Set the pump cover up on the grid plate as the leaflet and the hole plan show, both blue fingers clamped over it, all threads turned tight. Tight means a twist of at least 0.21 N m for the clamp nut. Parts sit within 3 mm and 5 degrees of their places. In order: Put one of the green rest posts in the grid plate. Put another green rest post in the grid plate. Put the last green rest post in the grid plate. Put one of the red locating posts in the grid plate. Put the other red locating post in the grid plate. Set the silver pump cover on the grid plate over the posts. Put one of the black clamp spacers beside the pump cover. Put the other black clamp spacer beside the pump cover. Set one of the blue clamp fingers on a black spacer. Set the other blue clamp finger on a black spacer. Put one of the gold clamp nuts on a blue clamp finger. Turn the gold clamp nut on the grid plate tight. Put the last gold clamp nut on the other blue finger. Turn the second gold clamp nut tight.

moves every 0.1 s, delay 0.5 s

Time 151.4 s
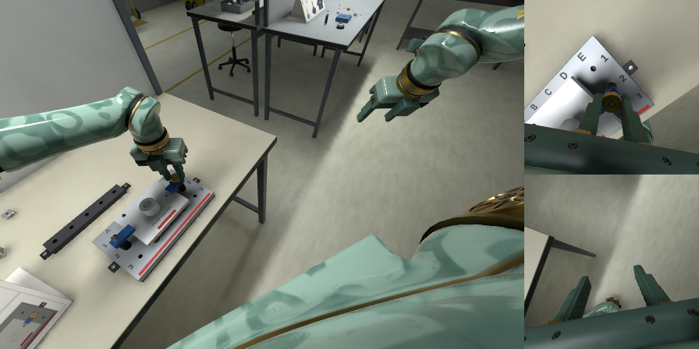C554 R572582357497592539600500507064e617498287 L440614330501600500600499498028e405540269

L499499499499555501500
L499499499499555501500
L499499499499555500500
L499498499499556501500
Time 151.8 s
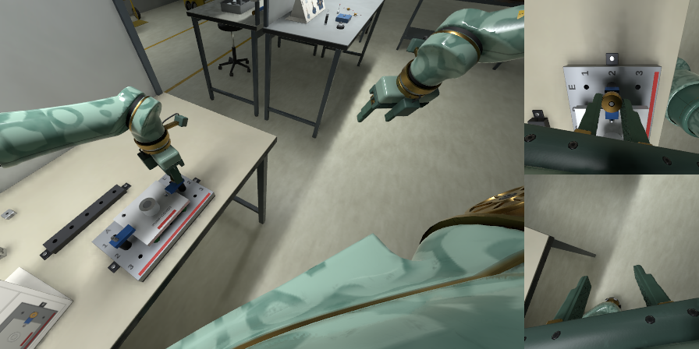C554 R572582357497592539600500507064e617498287 L440614330500600500566500425028e406537270

L499498499499556501500
L499498499499556501500
L499498499499555501500
L499498499499552501500
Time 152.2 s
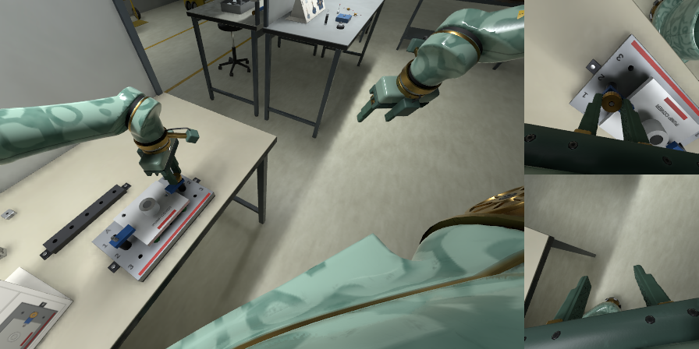C554 R572582357497592539600500507064e617498287 L440614330500600500490500401028e406535270

L498498499499533501500
hold
hold
L498498499500500501500
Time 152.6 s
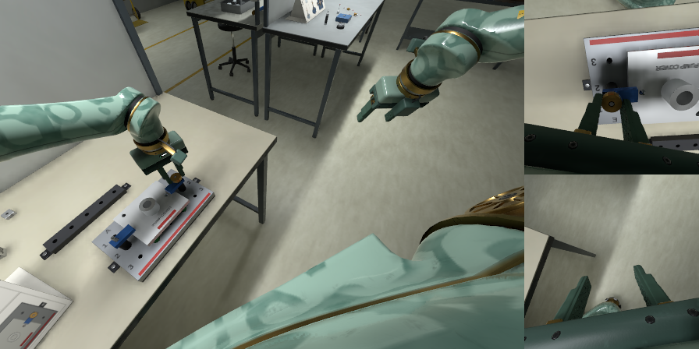C554 R572582357497592539600500507064e617498287 L440614330501600501420501441028e407533270

hold
L500499499500500500500
hold
hold
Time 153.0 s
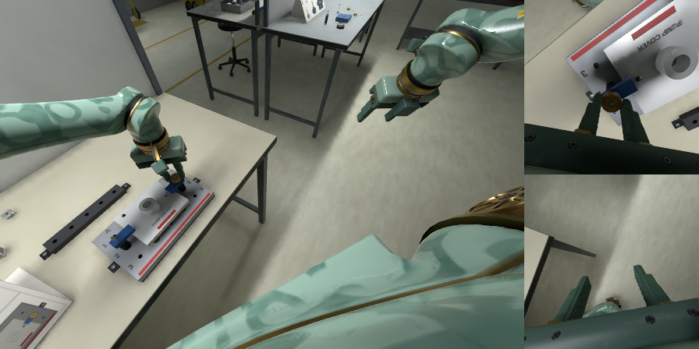C554 R572582357497592539600500507064e617498287 L440614330501600500403501476028e407532271

hold
L500499499500500500500
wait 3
L500499499500496501511
L499499499500476501500
L499498500500455501500
L499499500501446500500
L500499500501445500500
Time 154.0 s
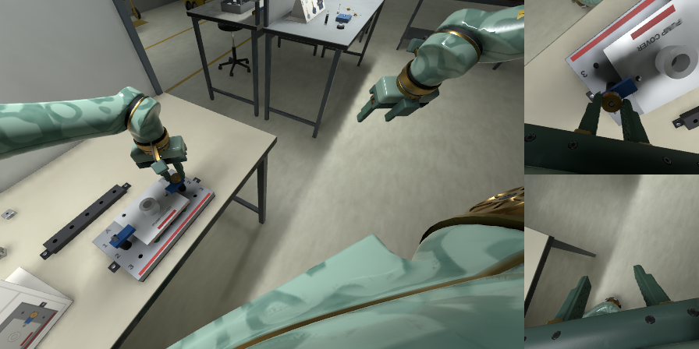C554 R572582357497592539600500507064e617498287 L440614330501600500403501477028e407532271

L499500499501445500500
L500500499501445500500
L500499500501445499500
L500499500501445499500
